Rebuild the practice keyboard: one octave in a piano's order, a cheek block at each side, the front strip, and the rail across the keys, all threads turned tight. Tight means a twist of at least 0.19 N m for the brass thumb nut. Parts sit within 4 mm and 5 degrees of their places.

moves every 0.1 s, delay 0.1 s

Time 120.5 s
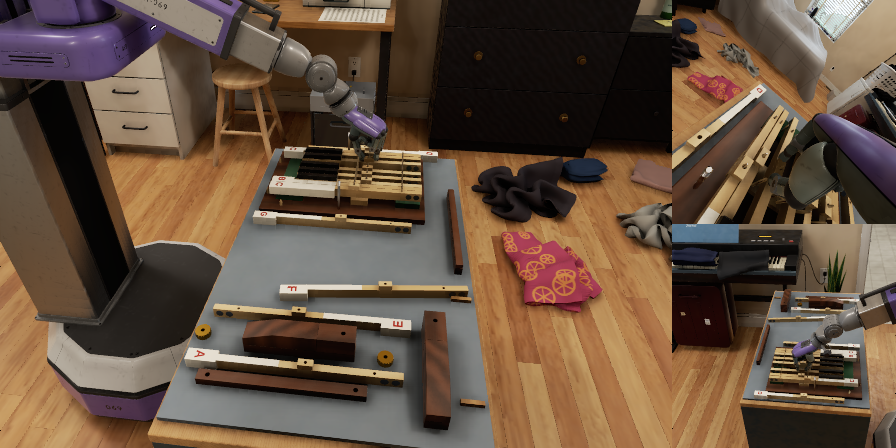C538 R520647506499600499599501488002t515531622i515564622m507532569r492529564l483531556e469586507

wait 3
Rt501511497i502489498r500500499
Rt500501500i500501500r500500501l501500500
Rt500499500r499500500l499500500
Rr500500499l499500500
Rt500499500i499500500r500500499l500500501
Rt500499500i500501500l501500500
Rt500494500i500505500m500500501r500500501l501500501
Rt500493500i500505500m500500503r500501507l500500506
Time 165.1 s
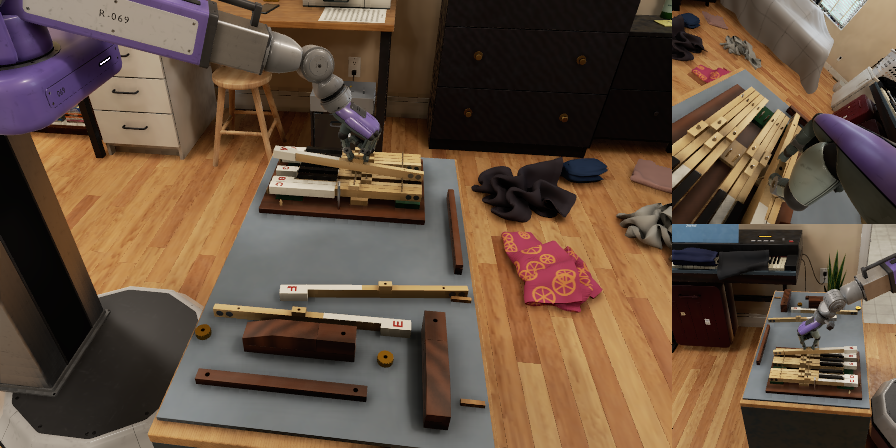C538 R512637487491600503599509489002t515531621i515564622m507533570r492528564l483531556e466575479

R498504499499500496500
R497504500499500495500
R497504500499500494500t503518494
R497505499500500494500
R497505499500500495500
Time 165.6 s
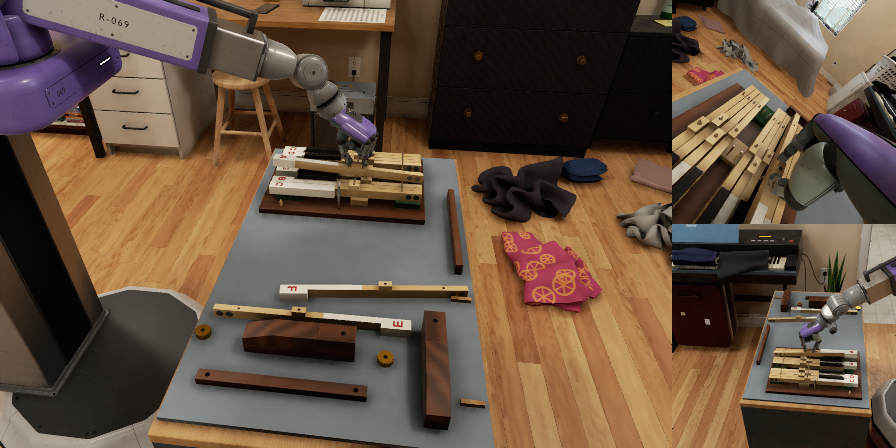C538 R512640487497600501599503489003t516531621i515564622m507533570r492528564l483531556e462579480

R498504499500500496500t502520493i503481495
R498504500
R499505499
R500505499t502518493i503482495
R499505499
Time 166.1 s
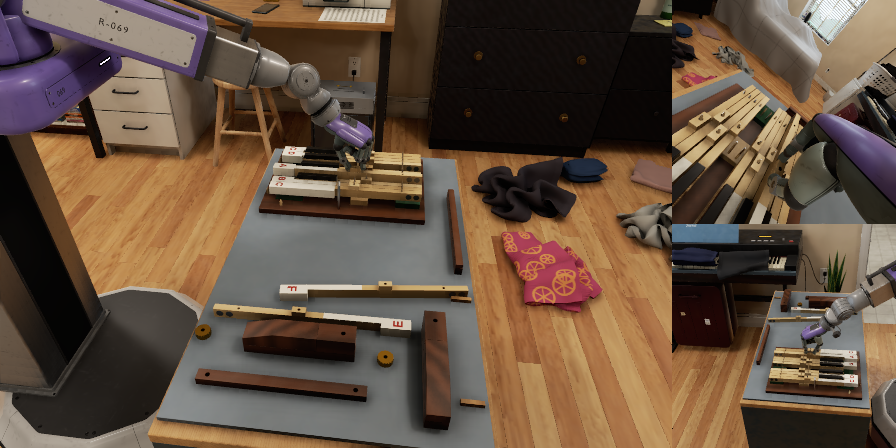C538 R511643487503600501599498489003t516530622i516563622m507533570r492528564l483531556e459583480

R499504500t502517494i503484496
R499504499i502485496
R499505499
R499505499t501516495i501486497
R499505499
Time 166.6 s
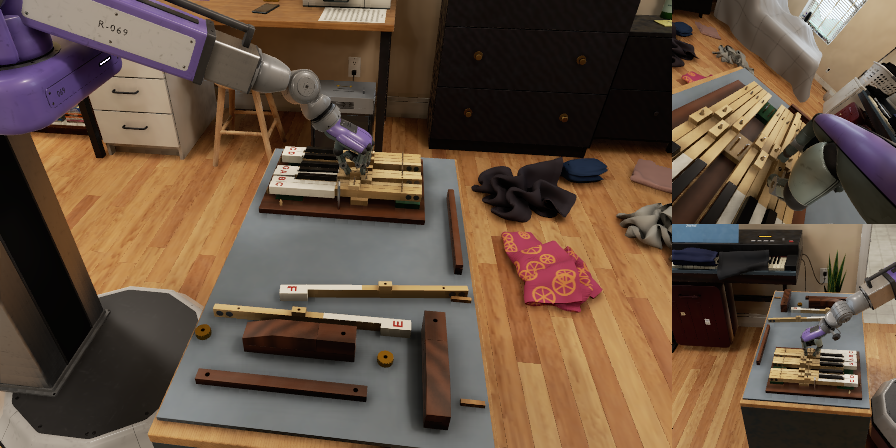C538 R511646487503600502599497489003t516529622i516563622m507533570r492528564l483531556e460585480

R499503499
Rt502517494
hold
hold
R500500500t501509498i501493499r500500499
Rt500500501i500499500r500500499
